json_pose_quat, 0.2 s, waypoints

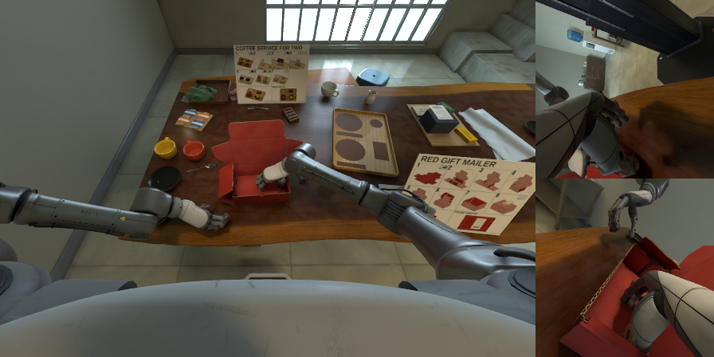R 549 -16 19, 6 2 -100, -9 100 1, 58, tips 12 13 134, 25 87 135, 6 88 135, -12 89 132. L 404 204 64, 53 -33 -78, 60 80 6, 64, tips 12 -11 134, 25 -91 135, 7 -91 135, -11 -92 131. Base. Head 0 57. Camera 121 1 757, 54 0 -84, 0 -100 0
{"right": {"position": [0.549, -0.016, 0.019], "rotation": [0.033, -0.046, 0.998, 0.008], "gripper": 0.058, "thumb": [0.012, 0.013, 0.134], "index": [0.025, 0.087, 0.135], "middle": [0.006, 0.088, 0.135], "ring": [-0.012, 0.089, 0.132]}, "left": {"position": [0.404, 0.204, 0.064], "rotation": [0.322, 0.306, 0.893, -0.076], "gripper": 0.064, "thumb": [0.012, -0.011, 0.134], "index": [0.025, -0.091, 0.135], "middle": [0.007, -0.091, 0.135], "ring": [-0.011, -0.092, 0.131]}, "base": [0.000, 0.000, 0.000], "head": [0.000, 0.998]}

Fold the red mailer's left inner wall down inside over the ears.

{"right": {"position": [0.549, -0.017, 0.010], "rotation": [0.034, -0.048, 0.998, -0.004], "gripper": 0.060, "thumb": [0.012, 0.014, 0.134], "index": [0.025, 0.090, 0.135], "middle": [0.006, 0.089, 0.135], "ring": [-0.012, 0.088, 0.131]}, "left": {"position": [0.430, 0.195, 0.049], "gripper": 0.065, "thumb": [0.012, -0.011, 0.135], "middle": [0.007, -0.091, 0.136]}, "base": [0.000, 0.000, -0.001], "head": [0.002, 0.997]}
